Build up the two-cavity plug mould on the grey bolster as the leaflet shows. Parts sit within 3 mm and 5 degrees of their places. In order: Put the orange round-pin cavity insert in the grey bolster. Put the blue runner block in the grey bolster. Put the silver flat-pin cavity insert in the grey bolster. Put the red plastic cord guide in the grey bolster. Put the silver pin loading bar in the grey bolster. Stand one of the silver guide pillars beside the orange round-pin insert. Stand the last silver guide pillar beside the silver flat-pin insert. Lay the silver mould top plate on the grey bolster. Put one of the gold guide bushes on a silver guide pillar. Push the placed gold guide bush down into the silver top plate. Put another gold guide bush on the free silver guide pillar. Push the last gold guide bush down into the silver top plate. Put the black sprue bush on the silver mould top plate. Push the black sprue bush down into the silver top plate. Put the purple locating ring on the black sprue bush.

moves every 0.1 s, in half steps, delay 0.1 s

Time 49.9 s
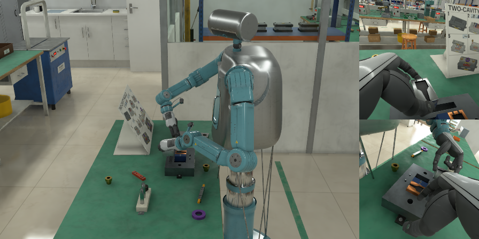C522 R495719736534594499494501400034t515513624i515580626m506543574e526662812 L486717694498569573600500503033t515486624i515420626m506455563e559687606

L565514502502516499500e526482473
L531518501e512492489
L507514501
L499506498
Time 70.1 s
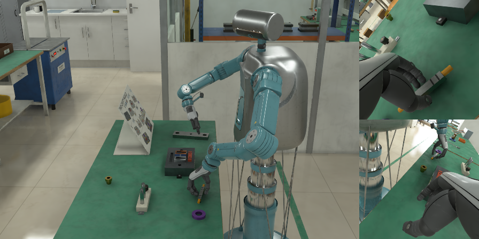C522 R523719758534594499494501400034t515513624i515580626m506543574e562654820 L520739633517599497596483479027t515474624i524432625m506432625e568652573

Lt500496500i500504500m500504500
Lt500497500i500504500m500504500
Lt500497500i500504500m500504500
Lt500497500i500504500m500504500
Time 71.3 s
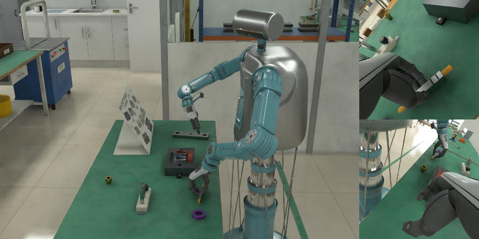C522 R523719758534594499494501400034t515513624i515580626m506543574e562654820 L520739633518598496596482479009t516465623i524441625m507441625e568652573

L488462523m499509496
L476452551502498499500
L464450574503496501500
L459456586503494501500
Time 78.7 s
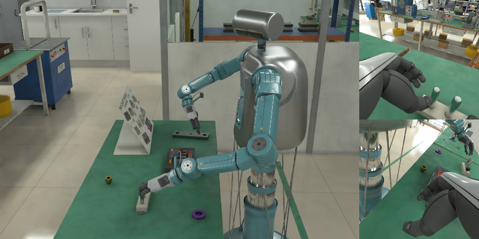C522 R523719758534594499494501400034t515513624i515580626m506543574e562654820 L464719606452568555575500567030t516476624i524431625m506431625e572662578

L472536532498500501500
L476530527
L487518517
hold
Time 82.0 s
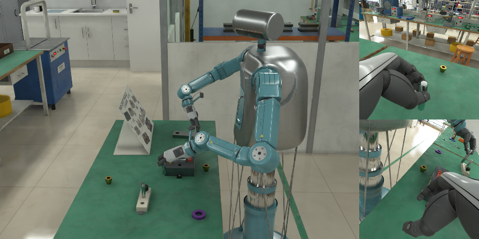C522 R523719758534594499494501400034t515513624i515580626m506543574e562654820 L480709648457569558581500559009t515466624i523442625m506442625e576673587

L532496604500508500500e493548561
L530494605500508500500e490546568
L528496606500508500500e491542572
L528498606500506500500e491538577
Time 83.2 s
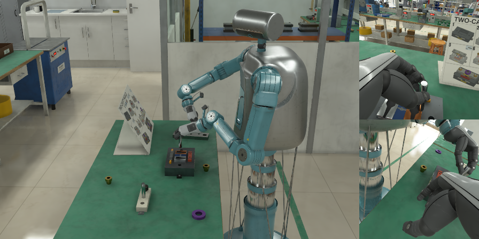C522 R523719758534594499494501400034t515513624i515580626m506543574e562654820 L499709717466568565589500546009t515466624i523442625m505442625e571694634

L506518531e501502522
L501516506e502500503
L501508497500500500500e501500497
hold
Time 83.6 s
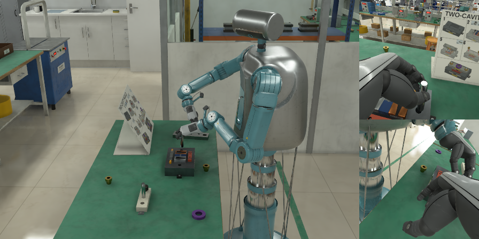C522 R523719758534594499494501400034t515513624i515580626m506543574e562654820 L500712724467568566590500545009t515466624i523442625m505442625e572695640

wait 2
L500500500
hold
L498502501496496500500t499483494i499507497
L499506503491494500500
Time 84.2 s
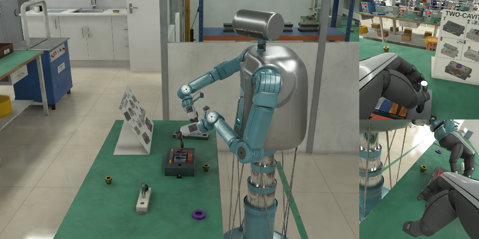C522 R523719758534594499494501400034t515513624i515580626m506543574e562654820 L500713723467568565589500545009t515466624i523442625m505442625e572695640

L499510503
L500514500
L500514500
L500516500
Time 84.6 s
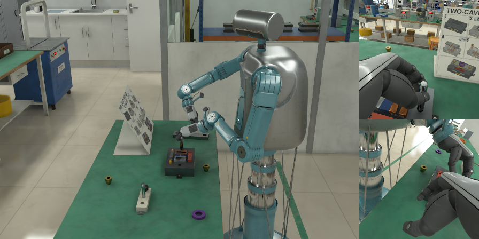C522 R523719758534594499494501400034t515513624i515580626m506543574e562654820 L500715724466571562588502547009t514466624i523442625m505442625e572695642

L500518500
L500520500
L502524499
L502524499
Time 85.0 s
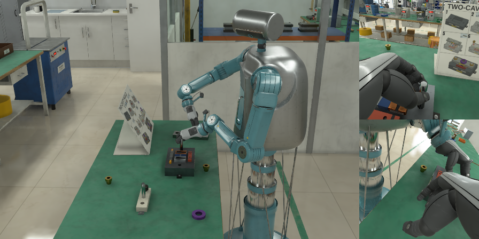C522 R523719758534594499494501400034t515513624i515580626m506543574e562654820 L500719724465571562588502547009t514466624i523443625m505442625e573695642

L500522500
L500516500
L500508500m500511495
hold
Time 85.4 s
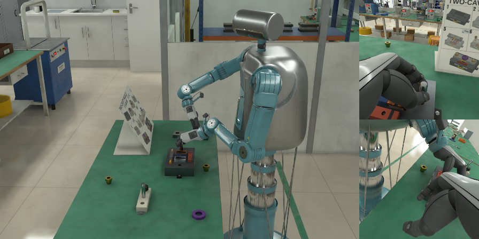C522 R523719758534594499494501400034t515513624i515580626m506543574e562654820 L500723724466571562588502547009t514466624i523443625m505442625e574695642

hold
L500502500t500491497i500503499m500506497
Lt499500500i500501500m500501500
Lt500501500i500499500m500499500
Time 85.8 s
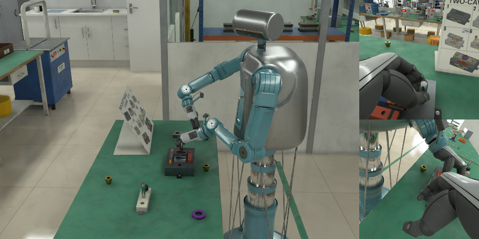C522 R523719758534594499494501400034t515513624i515580626m506543574e562654820 L500723724465571562588502547010t514467624i524442625m505442625e574695642

Lt500501500i500498500m500498500
L502500499t500502500i500498500m500498500e494498497
L501494497t500502500i500497500m500497500
L505482493t500507500i500492500m500491500
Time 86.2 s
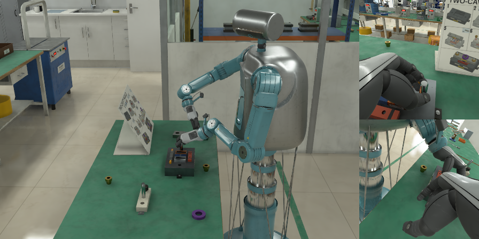C522 R523719758534594499494501400034t515513624i515580626m506543574e562654820 L500723724466571562588502547015t514469624i524440625m505439625e573695641

L506474483498498501500t501506500m501492500
L498470453498494501500
L489472424500490500500i500498500
L479478403502488499500i500499500e505496435
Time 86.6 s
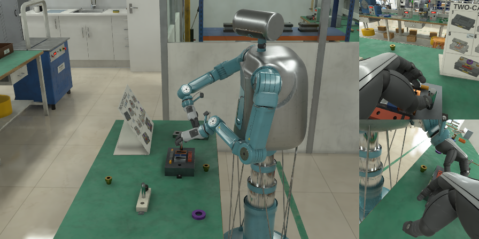C522 R523719759534594499494501400034t515513624i515580626m506543574e562654820 L500718717464571560587503549028t515475624i524432625m506431625e574695638

L474484398500486500500e500492431
L471488397500486500500e501490433
L471492397500484500500e505486435
L468494396500484500500
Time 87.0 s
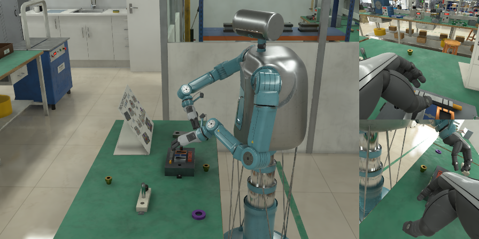C522 R523719758534594499494501400034t515513624i515580626m506543574e562654820 L494715695458571557582502558029t515475624i524432625m506431625e575694624

L468496396500486500500
L469498398500486500500
L467498397500486500500e501476442
L467498397500484500500e499472441
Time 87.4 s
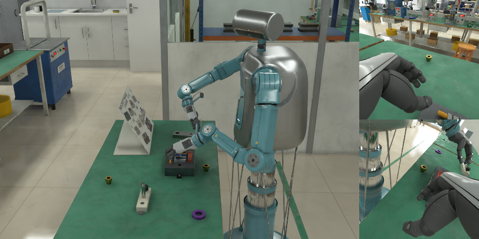C522 R523719758534594499494501400034t515513624i515580626m506543574e562654820 L487714673453571553575501566029t515475624i524432625m506431626e577690611

L467498397500484500500e501470444
L467500397500486500500e502472451
L467502397500486500500e501472453
L465502398500484500500e500472459
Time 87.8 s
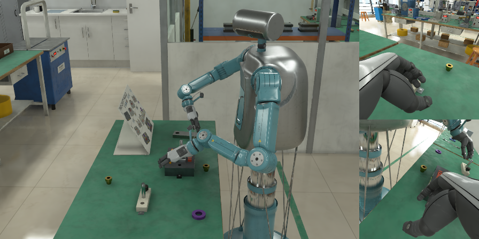C522 R523719758534594499494501400034t515513624i515580626m506543574e562654820 L480714651447570548568501573029t515475624i524432625m506431626e577684599

L463502399501484502500e498472464
L463506399501486502500e496474468
L462510402500486500500e494476473
L464514417500486500500
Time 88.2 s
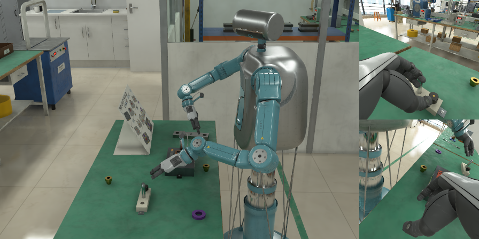C522 R523719758534594499494501400034t515513624i515580626m506543574e562654820 L472715630442570542560501580029t515475624i524432625m506431626e576678591

L469518437500490500500
L481514467500494500500
hold
L500500500
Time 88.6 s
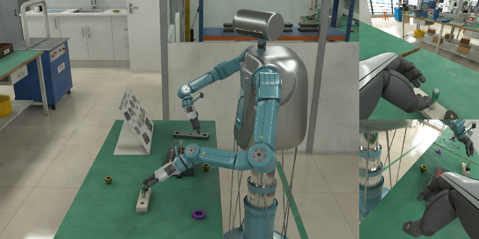C522 R523719758534594499494501400034t515513624i515580626m506543574e562654820 L467718619440570539555500584029t515475624i524432625m506431626e574676589

hold
hold
L485520511
L471538519
L465542524
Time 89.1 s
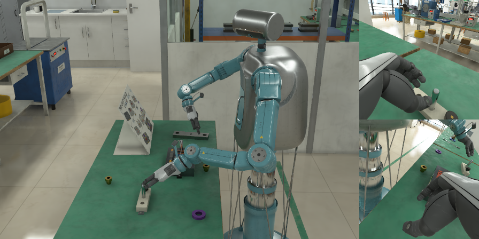C522 R523719758534594499494501400034t515513624i515580626m506543574e562654820 L466719619440570539555501584029t515475624i524432625m506431626e574677591

L471536521
L482522513
hold
hold
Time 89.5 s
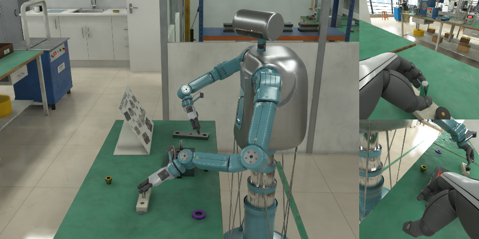C522 R523719758534594499494501400034t515513624i515580626m506543574e562654820 L460726624440570539555501584029t515475624i524432625m506431626e569681598

hold
Lt500495500i500504500m500505500
hold
Li500504500m500505500
Lt500496500i500504500m500506500
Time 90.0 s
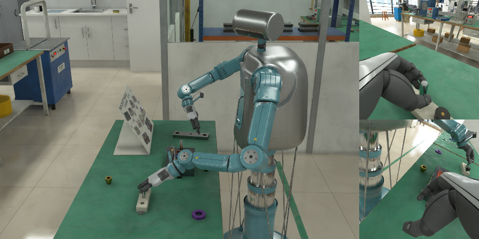C522 R523719758534594499494501400034t515513624i515580626m506543574e562654820 L460726624440570539555501584021t515471624i524435625m506435626e569681598

Li500504500m500505500
Lt500497500i500504500m500506499
Lt500496500i500505500
Lt500501500m500501500
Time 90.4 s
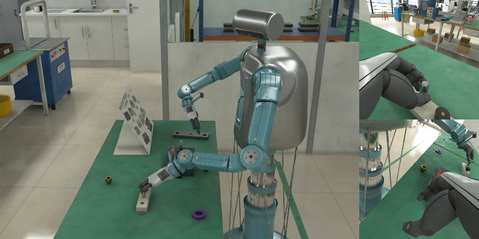C522 R523719758534594499494501400034t515513624i515580626m506543574e562654820 L460726624440570539555501584013t515468624i524440625m506441625e569681598

Lt500494498i500502499m500503499
Lt501486495i499504498m500507497
Lt501485495
Lt501487496i499504498
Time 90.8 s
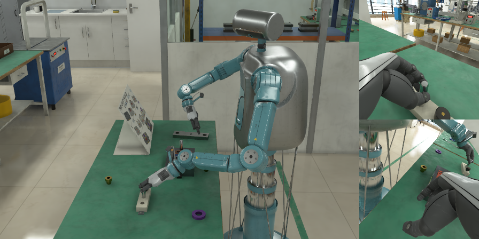C522 R523719758534594499494501400034t515513624i515580626m506543574e562654820 L460726624440570539555501584010t515466624i524441625m506442625e569681598

L500496500i499505498m499508496
L500488500
L500476500m499507497e495488482
L500464500e494484478
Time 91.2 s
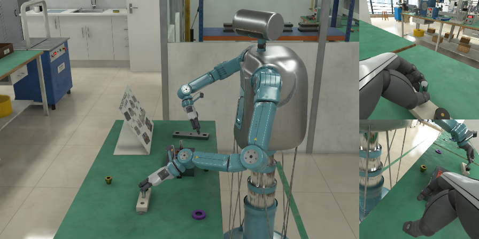C522 R523719758534594499494501400034t515513624i515580626m506543574e562654820 L460725624440570539555501584010t515466624i524442625m506442625e569681598

L506452510502502499500
L520440530502506499500t502485495i499506498m500508496
L536442555500510500500t502483495i499507498m500509496
L547452574500512500500t502481493i499508497m500510495
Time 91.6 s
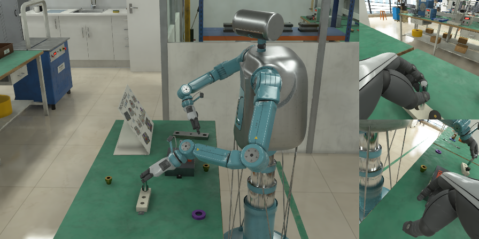C522 R523719758534594499494501400034t515513624i515580626m506543574e562654820 L462714628441570541557500582009t515466624i524442625m506442625e569678594

L553466585500512500500e515510510
L556476590500510500500e513516518
L557482592500510500500
L557488592502512499500
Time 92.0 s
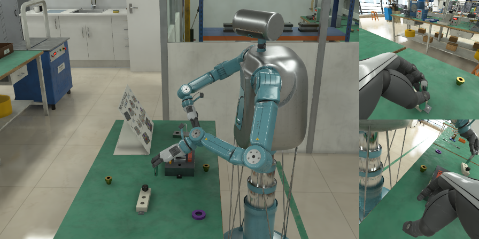C522 R523719758534594499494501400034t515513624i515580626m506543574e562654820 L474708646444570545563500578009t515465624i524442625m507442625e572680596

L557490592502512499500
L557494592500512500500e513526539
L557500592500512500500e512526541
L557504592503510501500e515526547
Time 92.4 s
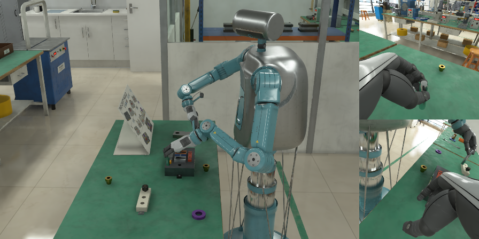C522 R523719758534594499494501400034t515513624i515580626m506543574e562654820 L486706665448570549569500572009t515465624i524442625m507442625e575686604

L553512585502510499500
L547520574500510500500
L534528552500508500500
L517526525
